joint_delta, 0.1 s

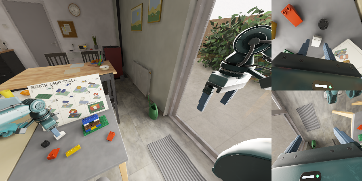R joints 30 111 -7 126 -61 98 -149, 274 -382 315, 0 0 -100, 0 100 0, 110. L joints 82 44 -98 67 90 -75 -25, 558 330 48, 0 0 -100, 75 66 0, 47. Torso joints 372. Base. Camera 114 -27 541, 80 -25 -54, -30 -95 0

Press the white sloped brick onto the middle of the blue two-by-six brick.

R498501504498502501500500 L506497481497511512498500 T499 B500500500
